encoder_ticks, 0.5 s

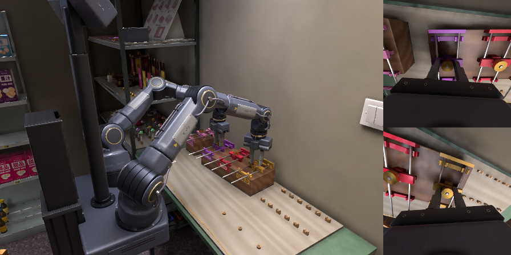R joints -29 61 -38 58 13 70 154, 614 -116 936, -1 -1 -100, 47 -88 0, 29. L joints 12 58 44 68 -57 80 -143, 591 135 933, 0 0 -100, 0 -100 0, 36. Torso joints 517. Base. Camera -138 -882 1522, 45 81 -37, 87 -50 -2
1723,2747,1611,2711,2201,2849,3799,29,2186,2712,2550,2820,1403,2955,418,36,517,0,0,2048

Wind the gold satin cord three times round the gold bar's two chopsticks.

1719,2738,1609,2710,2199,2859,3798,37,2182,2700,2551,2822,1409,2961,430,36,517,0,0,2048
